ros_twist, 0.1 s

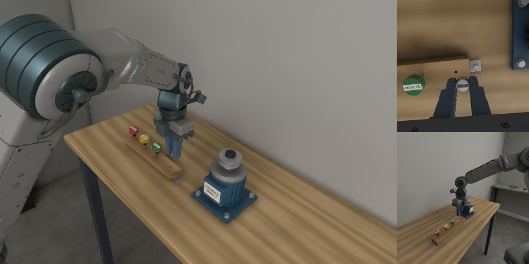R 386 -369 949, 2 -1 -100, -83 -56 -1, 16. Base. Camera -243 -315 1437, 82 -16 -55, -15 -99 5

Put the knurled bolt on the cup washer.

twist: {linear: {x: -0.114, y: -0.149, z: 0.180}, angular: {x: -0.01, y: -0.01, z: -0.14}}
gripper: {position: 0.000}
cmd_vel: {linear: {x: 0.000, y: 0.000}, angular: {z: 0.00}}
